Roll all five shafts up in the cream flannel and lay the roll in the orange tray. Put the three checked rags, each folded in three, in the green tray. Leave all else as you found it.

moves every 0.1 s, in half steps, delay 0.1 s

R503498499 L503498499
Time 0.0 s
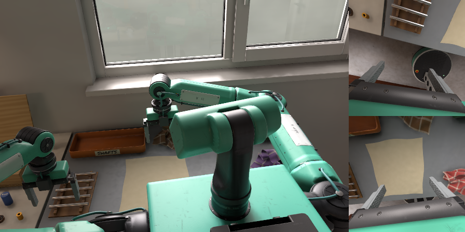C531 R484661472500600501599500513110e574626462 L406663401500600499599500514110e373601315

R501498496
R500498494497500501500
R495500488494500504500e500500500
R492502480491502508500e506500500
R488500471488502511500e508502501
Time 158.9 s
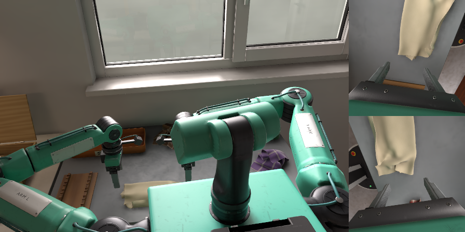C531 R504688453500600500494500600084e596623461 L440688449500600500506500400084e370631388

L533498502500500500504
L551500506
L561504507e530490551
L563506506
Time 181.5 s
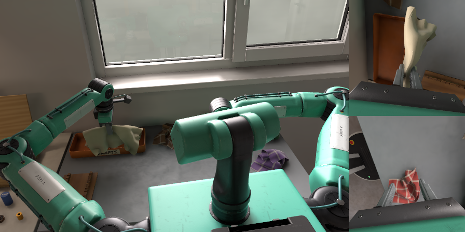C531 R533677454500600500494500600060e626620451 L426669500497598521508521403014e382626407

L481492538508500501500e513498517
L483494539508500501500
L483494539508500502500
L483494539508500502500
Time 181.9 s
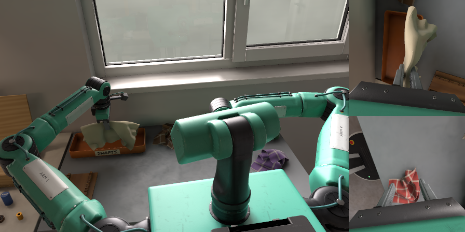C531 R533677454500600500494500600060e626620451 L421670509496596526507526404014e385625410

L486494537508500501500
L488494536508500501500
L490492532508498502500
L493494529508500502500
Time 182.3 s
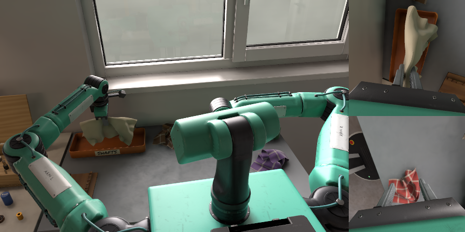C531 R533677454500600500494500600060e626620451 L418670518496595531507531405014e388627414

L495496528508500501500
L498498527508500501500
L498504525508500502500
L499508523506500502500e516502516
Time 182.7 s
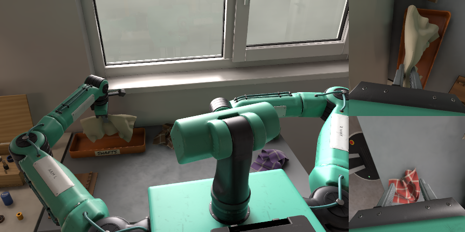C531 R533677454500600500494500600060e626620451 L417671525495593536507536407014e390628416

L499512523506500500500
L500514521506500500500
L500518515506500502500
L501518509
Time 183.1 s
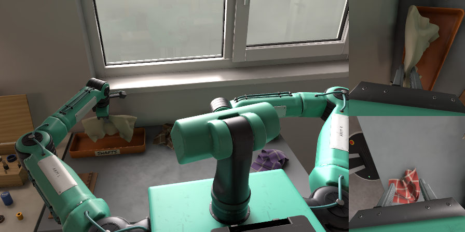C531 R533677454500600500494500600060e626620451 L416675530495592539507540408014e393629419

L501516503
L503512499502500501500
L501512496
L501514496
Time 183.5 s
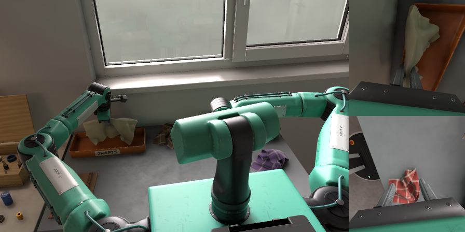C531 R533677454500600500494500600060e626620451 L416680531494591540507541409014e393632420

L501514496
L504512495
L502508494
L501504496
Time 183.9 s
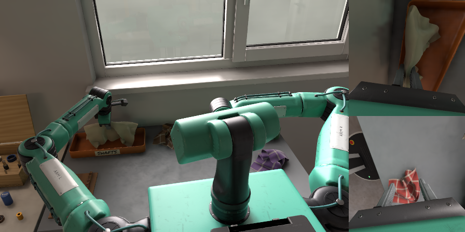C531 R533677454500600500494500600060e626620451 L416684531494591540507541409014e393634419

L501500496
hold
hold
hold
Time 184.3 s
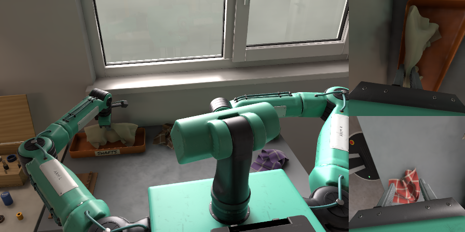C531 R533677454500600500494500600060e626620451 L416686531494591540507541409014e392635419

hold
hold
L503490497
hold
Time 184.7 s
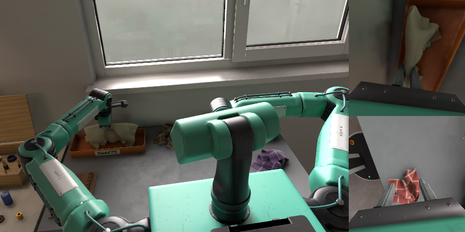C531 R533677454500600500494500600060e626620451 L416686531494591540507540409014e392635419

hold
hold
hold
hold
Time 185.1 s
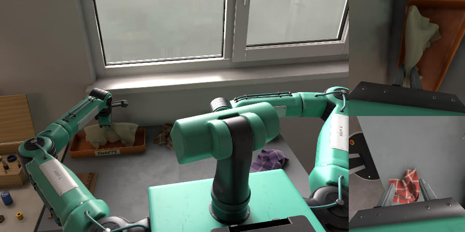C531 R533677454500600500494500600060e626620451 L416685531494591540507540409014e392635419

hold
L501488496
L501486496
L502486492
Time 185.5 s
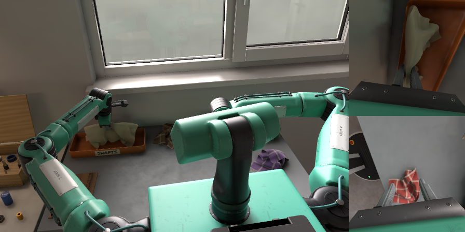C531 R533677454500600500494500600060e626620451 L416685531494591540507540409014e392635419

L503492484500500500500
L504500476498500499500
L506504468496500499500
L504506468494500498500e492500493
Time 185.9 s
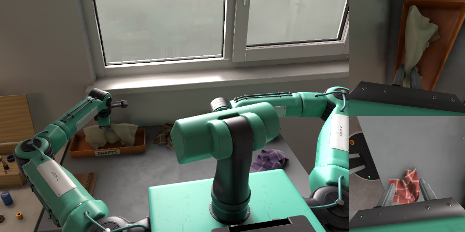C531 R533677454500600500494500600060e626620451 L417685527494592539507539408014e391634418

L503504470494500500500e494498494
L505502470494500500500e494496492
L505504470
L503506472496500499500
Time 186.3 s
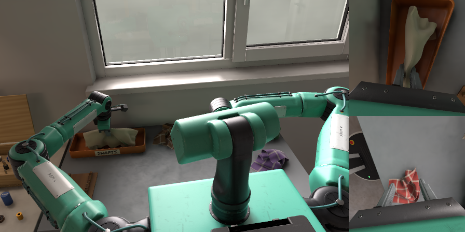C531 R533677454500600500494500600060e626620451 L417688521495594534507535406014e388634415

L504506474494500498500
L504508474492500499500
L504510476494500500500
L504508480496500499500
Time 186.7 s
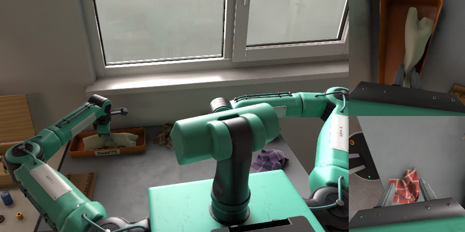C531 R533677454500600500494500600060e626620451 L418691516496595530507530405014e386635413

L503504484496500499500
hold
L503496497
hold
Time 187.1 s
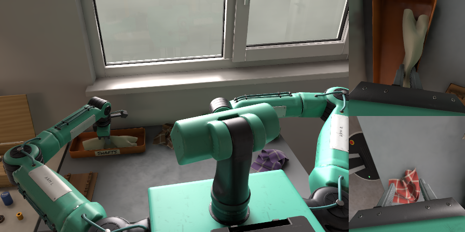C531 R533677454500600500494500600060e626620451 L418693513496596527508528404014e385636412

hold
hold
hold
hold
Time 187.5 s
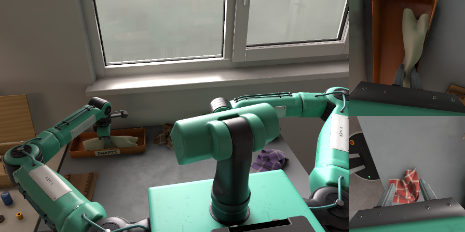C531 R533677454500600500494500600060e626620451 L418693513496596527508528404014e385636412

L502498494498500499500
L502502492496500501500
L501506492494500500500
L502508492492500499500
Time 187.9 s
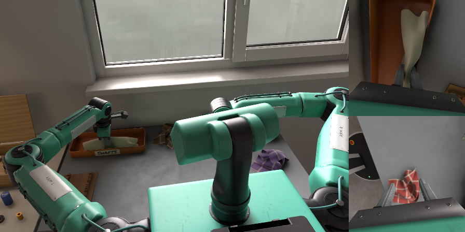C531 R533677454500600500494500600060e626620451 L418694513496597525508525404014e385636412

L502510494490500499500
L502508494492500499500
L501504496494500498500
L503502497494500498500
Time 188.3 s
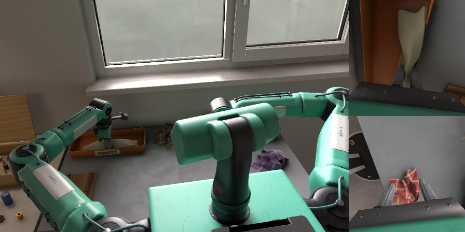C531 R533677454500600500494500600060e626620451 L418697512497598518508519402014e387637414

L503502499494500500500
L503500499496500501500
L501498498
L501494496500500500500
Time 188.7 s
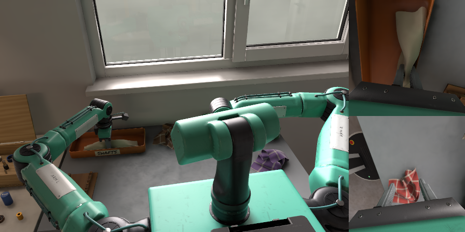C531 R533677454500600500494500600060e626620451 L418699512498599514508515401014e389638416

hold
L501494498
hold
hold
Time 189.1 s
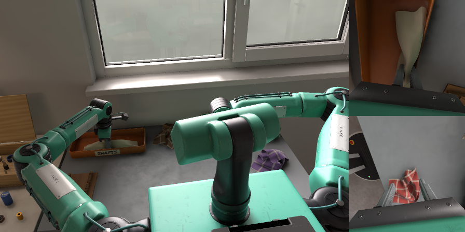C531 R533677454500600500494500600060e626620451 L418699512498599514508514401014e389638416

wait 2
L502494501496500499500
L501494503494500500500
L503496505492500499500
L500496506490500499500
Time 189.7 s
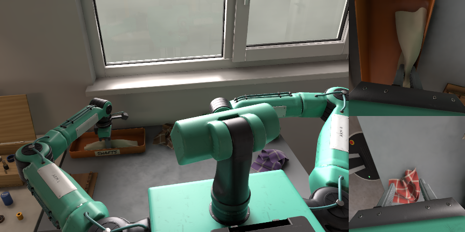C531 R533677454500600500494500600060e626620451 L418699513498599512508512401014e390638418

L500496506490500499500
L502496507490500499500
L501496504490500499500
L500498506490500499500
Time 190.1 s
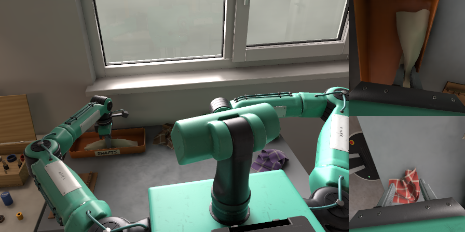C531 R533677454500600500494500600060e626620451 L418699515499600503508504400014e395639422

L502500507492498499500
L500500506492500499500
L500500506492500499500
L500498506492500499500
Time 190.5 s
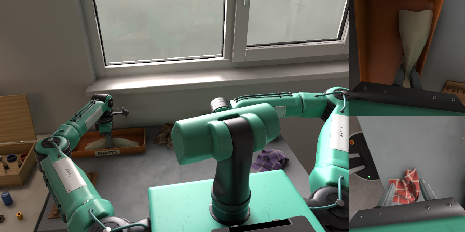C531 R533677454500600500494500600060e626620451 L418700516500600496508496400014e401639427

L500498506492500499500
L501500504490500499500
L501500504490500499500
L502500507492500499500
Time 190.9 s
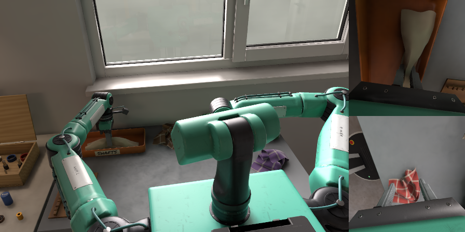C531 R533677454500600500494500600060e626620451 L417700518501599489508489401014e408641431

L500502506492500499500
L500502506492500499500
L500502506492500499500
L501502503494500498500
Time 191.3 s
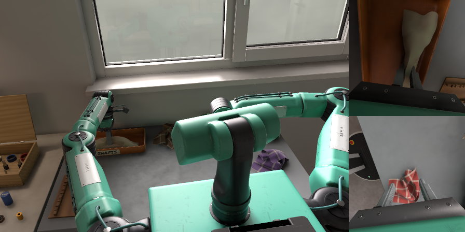C531 R533677454500600500494500600060e626620451 L417701520502598481508481402014e419642437

L503502499496500499500
L501500496498500499500e580512526
R501498498 Le562510518
L502500494e537508510
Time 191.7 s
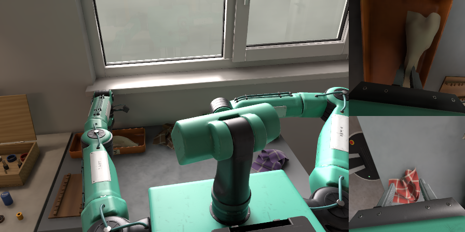C531 R533677454500600500494500600060e626620451 L417701522503597477508477403014e431644442

Le529506507
Le529506507
Le529506507
Le529506507
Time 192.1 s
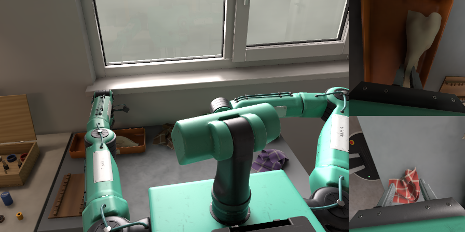C531 R533677454500600500494500600060e626620451 L417701522503597477508477403014e432644442

L502496492
hold
hold
hold
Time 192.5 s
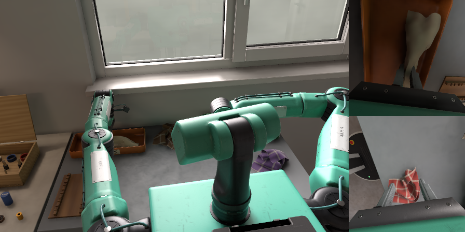C531 R533677454500600500494500600060e626620451 L417701521503597477508477403014e430643441

hold
hold
hold
hold
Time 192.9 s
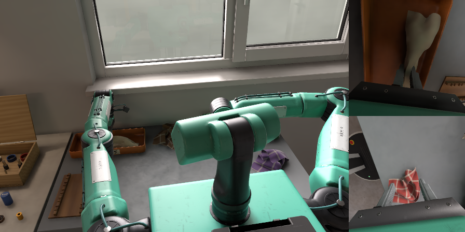C531 R533677454500600500494500600060e626620451 L417701522503597477508477403014e430643441

hold
hold
L502498494502500501506
hold
L501500496503500499510
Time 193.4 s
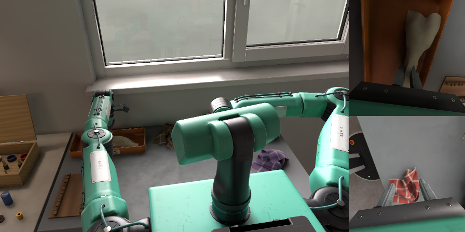C531 R533677454500600500494500600060e626620451 L417701522503597478508477403014e429643441

L503500497504500499503
L504496495506500502497
L500494494506500502505
L501496498504500499507
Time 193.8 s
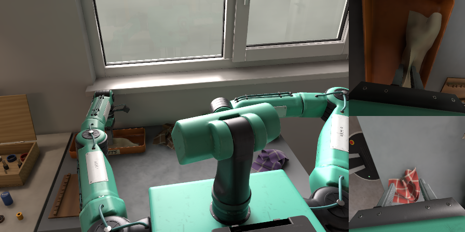C531 R533677454500600500494500600060e626620451 L418701522502598480508480402021e424643439

L502496501506500500500
L502494501508500501505
L498486499510500501500
L499480497512500502504
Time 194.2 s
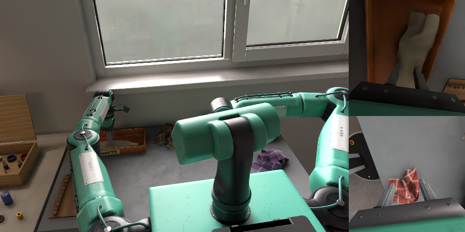C531 R533677454500600500494500600060e626620451 L417701523502599485508485402033e419642437

L499470497516500503500
L501462496518500504505
L502460494516500501500
L502462494513500500505
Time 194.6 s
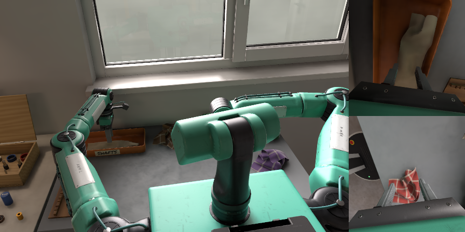C531 R533677454500600500494500600060e626620451 L417695523500600496508496400042e409638432

L503466490506500500500
L506466489504500501505
L506466487504500501500e492480493
L507466485504500501505
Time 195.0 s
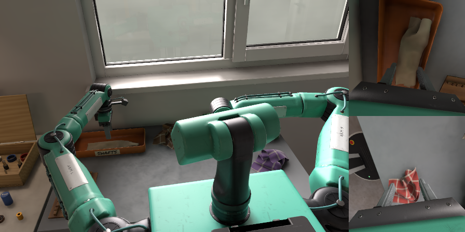C531 R533677454500600500495500600060e626620451 L418688521499600503508503400052e403635428

L507466483
L510470482503500499500
L509476484
L506480487
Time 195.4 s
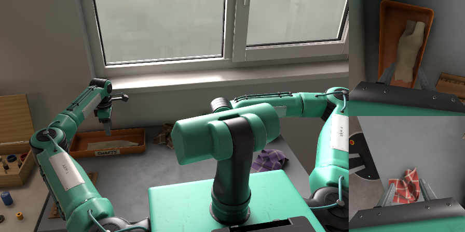C531 R533677454500600500494500600060e626620451 L420681518499600505508505400057e399631425

hold
L503496497500500500503
hold
hold
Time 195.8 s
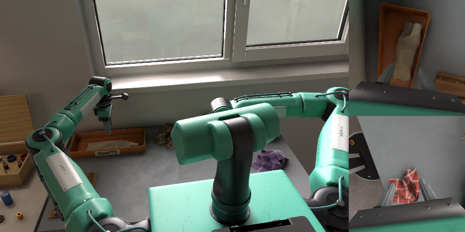C531 R533677454500600500494500600060e626620451 L420679517500600505508505400060e398630424

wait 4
L501498498
hold
hold
R501494498 L501494498
R501484498e499488502 L501484498e508484507
R501468498e499472502 L501468498e506466506
